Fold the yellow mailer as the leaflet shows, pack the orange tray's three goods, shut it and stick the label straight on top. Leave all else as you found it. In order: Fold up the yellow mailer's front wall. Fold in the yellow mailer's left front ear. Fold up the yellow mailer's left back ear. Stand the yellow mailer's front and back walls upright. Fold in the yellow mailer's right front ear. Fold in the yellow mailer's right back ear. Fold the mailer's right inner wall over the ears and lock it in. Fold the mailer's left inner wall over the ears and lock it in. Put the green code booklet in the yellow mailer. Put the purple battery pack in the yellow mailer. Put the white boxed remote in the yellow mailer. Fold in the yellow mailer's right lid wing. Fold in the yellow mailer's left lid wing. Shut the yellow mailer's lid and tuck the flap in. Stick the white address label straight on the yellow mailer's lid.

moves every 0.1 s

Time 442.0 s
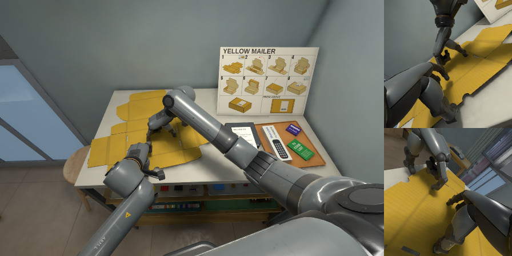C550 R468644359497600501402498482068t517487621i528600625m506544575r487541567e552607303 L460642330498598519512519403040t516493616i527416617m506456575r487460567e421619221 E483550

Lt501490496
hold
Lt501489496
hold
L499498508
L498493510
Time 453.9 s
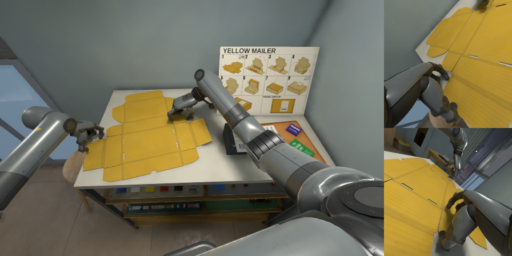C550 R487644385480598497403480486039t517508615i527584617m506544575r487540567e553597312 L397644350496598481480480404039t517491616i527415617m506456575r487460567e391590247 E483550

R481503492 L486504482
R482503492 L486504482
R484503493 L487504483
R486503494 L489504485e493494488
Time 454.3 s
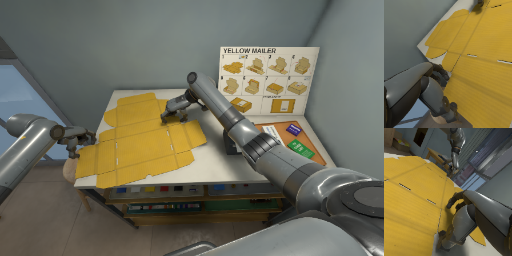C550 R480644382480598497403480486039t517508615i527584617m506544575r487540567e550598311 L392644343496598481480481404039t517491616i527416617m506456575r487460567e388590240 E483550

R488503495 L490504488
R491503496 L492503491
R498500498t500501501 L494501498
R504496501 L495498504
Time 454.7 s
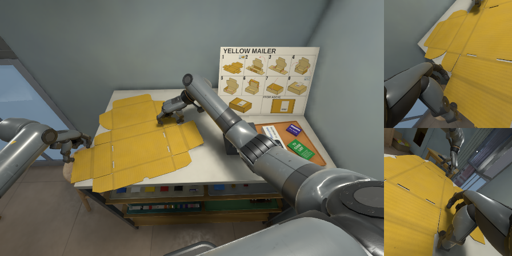C550 R477644380480598497403480486039t517508616i527584617m506544575r487540567e549599310 L389644339496598480480480404039t517491616i527416617m506456575r487460567e387588237 E483550

R505486502 L498489505
R501477498500499500500t500498503i500503504 L501480502500500500500
R493476488500498498500t500493507i501507508 L507480495502499500500
R485480478501497495500t500487507i501513507 L514485490504497499500
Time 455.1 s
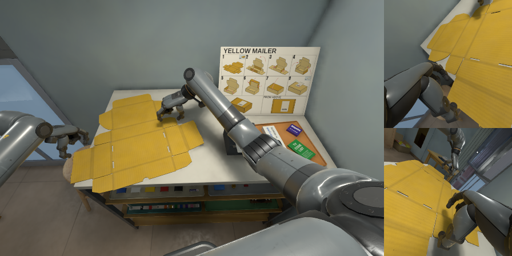C550 R476636378481598497403481484043t517506620i527588621m506544575r487540567e551599310 L389638339496598481481481404038t517491616i527416618m506456575r487460567e385586236 E483550

R478484468501495493500t500483503i501512504 L523491483507495499500
R474487463501494492500t500486499i501510500 L533497477509494499500
R477491468501495493500i501508498 L539500474511493499500
R481495476501497495500 L542500473512493498500
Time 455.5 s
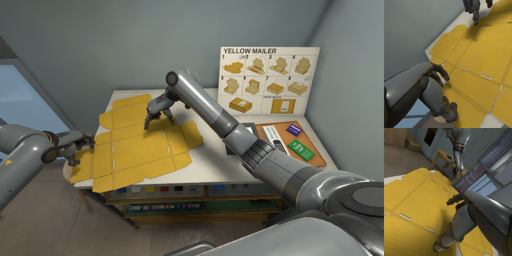C550 R467630364492600498403492477068t517489622i529602624m506544575r487540567e549601308 L403636332498600494489494401038t517491616i527416618m506456575r487460567e386589222 E483550

R484499482501498497500i500503499 L543500473512492498500
R486501485500499498500 L543501474511491499500
R486503486500500498500 L543502476511491499500
R486503486 L543503478511490500500
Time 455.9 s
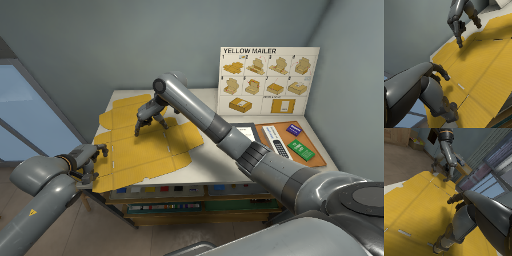C550 R461630357496600499403496475071t517488622i529605623m506544575r487540567e546602306 L422636321499599512502512401038t517491616i527416618m506456575r487460567e395599205 E483550

R486505487501500499500 L543504479510489500500
R487508488501500498500e498500500 L541504480509489500500
R492517492e503499502 L532503485507491501500
R497526497e504502499 L522503491505494501500
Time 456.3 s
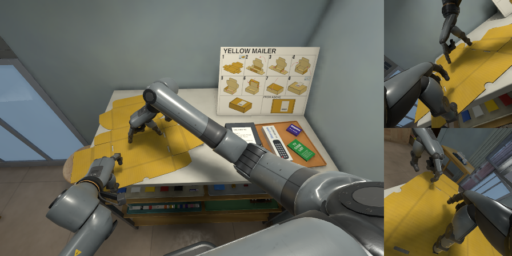C550 R455634352499600500403499475071t517488622i529605623m506544575r487540567e545603306 L439637313495597525517526405038t517491616i527416618m506456575r487460567e412610195 E483550

R500528500e501505496 L512503496502497500500
R500524500
R500519500
R500516500
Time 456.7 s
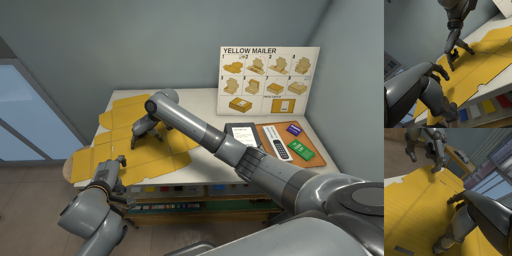C550 R455644352498600500403498475072t517486621i529605624m506544575r487540567e545604304 L442638312495596527519527406038t517491616i527416618m506456575r487460567e416611193 E483550

R501514500 L500500500
hold
Rt501503501
hold
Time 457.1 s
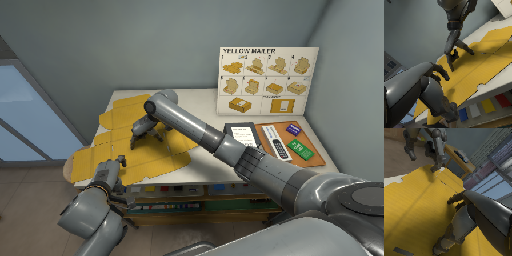C550 R454644352498600500403498475073t516485621i529605624m506544575r487540567e545604305 L442638312495596527519528406038t517491616i527416618m506456575r487460567e415611194 E483550

Ri500501500
Rt501504502
Ri500501499 L499501503
Rt502505501 L498501504
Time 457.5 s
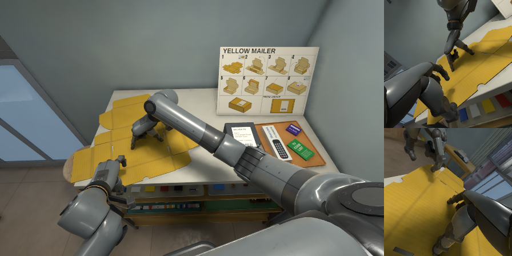C550 R454644352498600500403498475072t516486621i529605624m506544575r487540567e545604305 L442637312495596527519528406038t517491616i527416618m506456575r487460567e415611194 E483550

Rt502505501
Ri500499500
Ri500497501
Rt501505503i499495502
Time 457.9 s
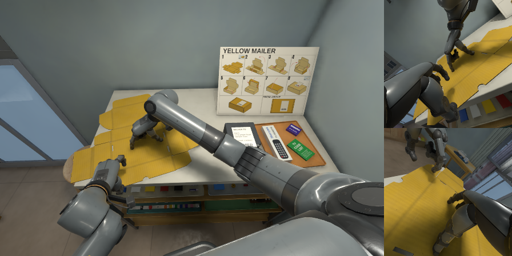C550 R454644352498600500403498475072t517486621i529605623m506544575r487540567e545604305 L441637313495596527519527406038t517491616i527416618m506456575r487460567e415611194 E483550

Ri499493503
Ri499491503
Ri499490502
Rt502507502i499490502
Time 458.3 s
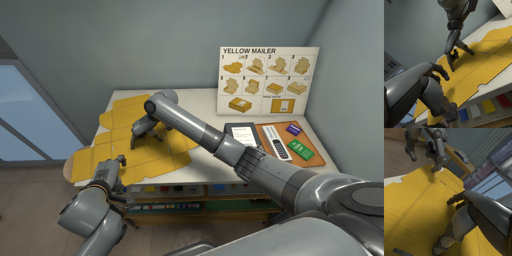C550 R454644352498600500403498475073t517485621i529604624m506544575r487540567e545604305 L441637313495596527519528406038t517491616i527416618m506456575r487460567e415611194 E483550

Ri499489502
R503515501t502509503i499488503 L497501501502500500500
R503517501i499487503 L493502499506500501500
Rt502510503i499486503 L489503497509500502500
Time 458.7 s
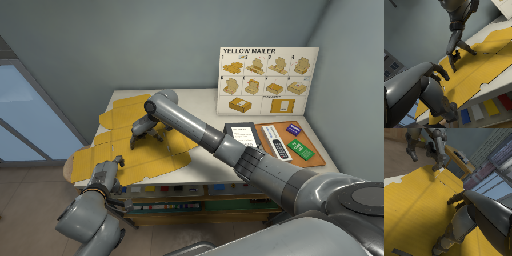C550 R454644352497600500403497475073t517484621i529603624m506544575r487540567e544604305 L439638312493594533519534408038t517491616i527416618m506456575r487460567e415610191 E483550

Rt502511503 L487504497510500502500
Rt502511504 L490508499508500501500
R504518501t502512504 L495515501
Rt502513504 L497520503
